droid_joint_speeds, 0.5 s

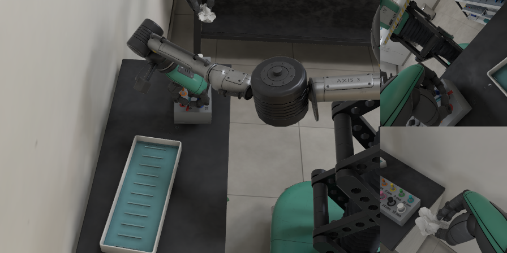R joints 107 72 -119 103 -74 32 -169, 507 -249 120, -10 36 -93, 96 28 1, 9, tips 13 28 126, 25 54 126, 7 51 127, -10 43 57, -22 42 51. L joints 81 8 -87 45 106 -105 -149, 498 45 62, 6 -19 -98, 100 -6 7, 0, tips 19 -36 107, 19 -52 109, 7 -44 68, -10 -42 59, -22 -41 54. Torso joints 307. Base. Camera 385 897 960, 9 -65 -75, -99 -13 0

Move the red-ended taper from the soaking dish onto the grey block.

[0.00, 0.00, 0.00, 0.00, 0.00, 0.00, 0.00, 1.00, 0.000, 0.000, 0.000, 0.000, 0.000, 0.000, 0.000, 0.000, 0.000, 0.000, 0.000, 0.000, 0.000, 0.000, 0.000, -0.06, -0.05, -0.01, -0.10, -0.04, 0.04, -0.07, 1.00, 0.000, 0.000, 0.000, 0.000, 0.000, 0.000, 0.000, 0.000, 0.000, 0.000, 0.000, 0.000, 0.000, 0.000, 0.000, 0.000, 0.000, 0.000, 0.000]
